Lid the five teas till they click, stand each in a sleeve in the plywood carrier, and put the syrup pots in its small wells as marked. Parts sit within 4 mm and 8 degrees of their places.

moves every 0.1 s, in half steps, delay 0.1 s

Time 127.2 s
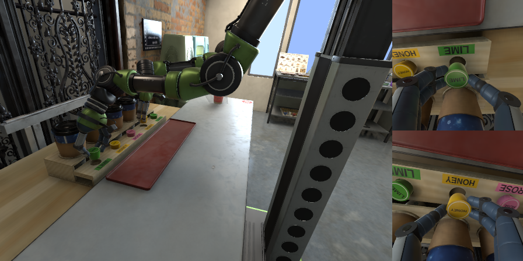C526 R443592473483598500499500400030t500476645i512524646m488524646e535515470 L421592393484598508457500410030t500524645i512476647m488476646e519520382

R502530501498500501500 L502530499
R502530501 L502530499
R502528501t500507498i500493498m500493498 L502526499t500493498i500507498m500507498
Rt500502499i500498499m500498499 L502518501t500498500i500502500m500502500
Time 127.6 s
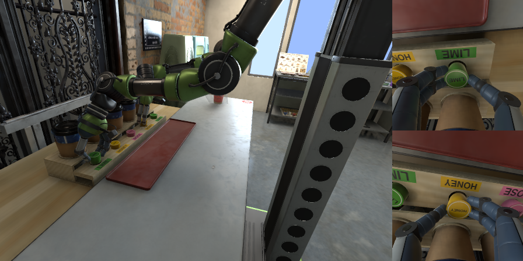C526 R443597473483598499499499400030t500476645i512524646m488524646e534514470 L421597393485598508457500410030t500524645i512476647m488476646e518520382

R502508499t500499500i500501500m500501500 Lt500501500i500499500m500499500
Rt500498500i500502500m500502500 Lt500502500i500498500m500498500
Rt500497500i500503500m500503500 Lt500503500i500497500m500497500
Rt500496500i500504500m500504500 Lt500504500i500496500m500496500
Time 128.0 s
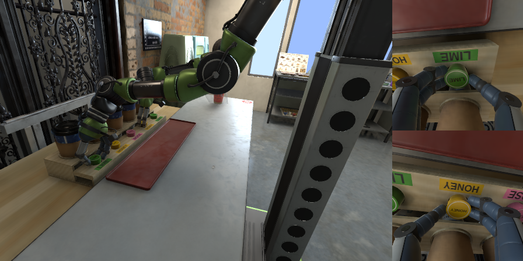C526 R443599473483598499499499400034t500474645i512525646m488525646e533513470 L421599393484598508457500410034t500526645i512475647m488475647e517519382

Rt500494500i500506500m500506500 Lt500506500i500494500m500494500
hold
hold
R502498501 L502498499
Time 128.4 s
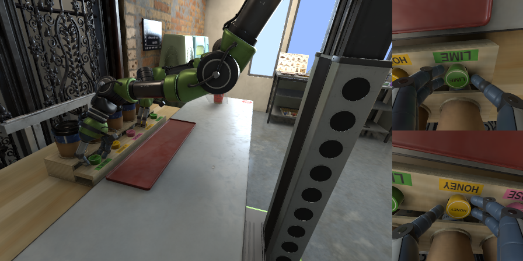C526 R443599473482598499499499400044t500469645i512530646m488530647e533513470 L421599393484598508457500410044t500531645i512470647m488470647e517519382

hold
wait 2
R504484501 L504488499
R510466499 L508472498
R530440505500498500500 L519448493500502500500
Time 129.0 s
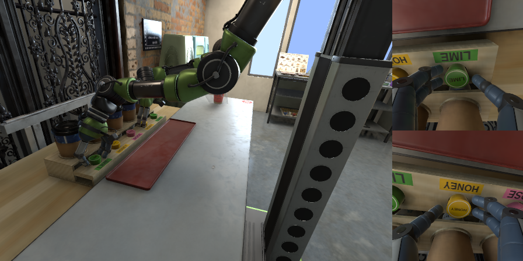C526 R443598473482598499499499400047t500467645i512532646m488532647e533513470 L421599393484598508457500410047t500533645i512468647m488468647e518520382

R553424513501496498500t500495500i500504500m500504500 L534428487499504498500t500505501i500496500m500496500
R584424530500490494500t500487500i500513500m500513500 L557424473497510497500t500513501i500487500m500487500
R606434543502488491500t500479500i500521500m500521500 L579430461496516493500t500520500i500480500m500480500
R621444553501484489500i500517500m500517500 L594440449494520491500i500483500
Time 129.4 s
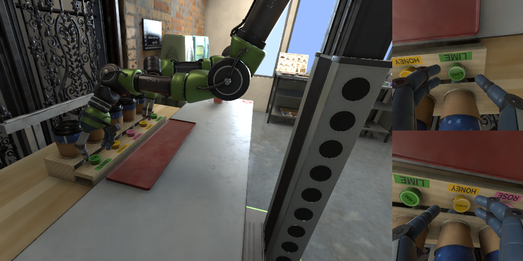C526 R451588476484599499502499400063t500459645i512540647m488540647e543519472 L427589391486599508454500411064t500541646i512461647m488460647e524522380

R627450558503484489500 L599446445494522491500
R629452557503482489500t500497500 L603448442494524491500
R629452557503484489500 L603448442491524490500
R629452557503484487500 L603448442491524490500m500499500
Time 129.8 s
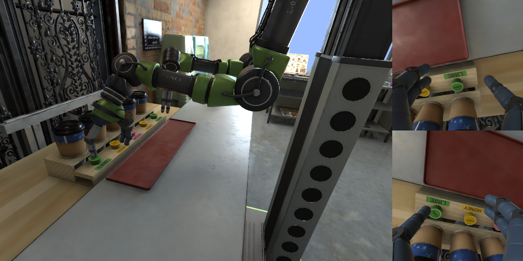C526 R471580484489599499511500401090t500446645i512553647m488553647e562525476 L442580382491599506444500417088t500553645i512447647m488448647e540526375

R629452557503484487500 L603450444491524490500
R624454556501484487500 L597452446493522489500
R617456552501484489500 L591456451494520491500
R596464541502488491500 L572464460494516493500
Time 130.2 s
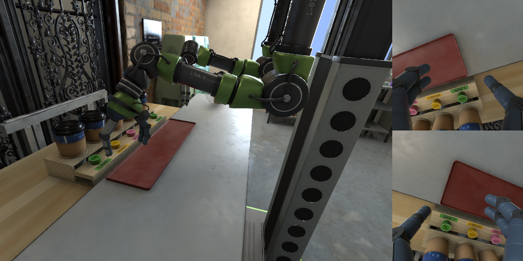C526 R491572494496600499520500402090t500446645i512553647m488553647e580528479 L458572373497600502434500425089t500554645i512447647m488447647e555528372

R570474529502490493500 L553474472497512495500
R542486518 L530484482
hold
hold
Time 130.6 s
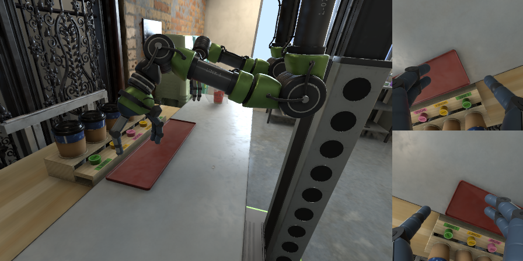C526 R502568498499600500525500403090t500446645i512553647m488553647e591527479 L466568368499600501429500430089t500554645i512447647m488447647e563527371

hold
R502498499
hold
hold
